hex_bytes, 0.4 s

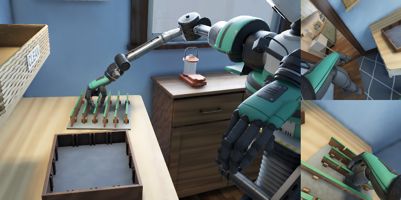R -218 514 1165, -4 100 -1, -100 -4 -5, 17, tips 15 31 124, 23 63 125, 6 63 125, -10 40 66, -21 39 60. L 186 277 441, 0 100 1, 87 0 49, 96, tips 15 12 123, 21 -106 124, 4 -106 125, -13 -107 122, -28 -104 102. Camera 569, 2 38 92, 100 -4 0

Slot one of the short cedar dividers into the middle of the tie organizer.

7FD7FD889800800800F157FF8618008007B58008007B37FF800800800800800800800800800800800800000800800800800800800800800800800800800800800800
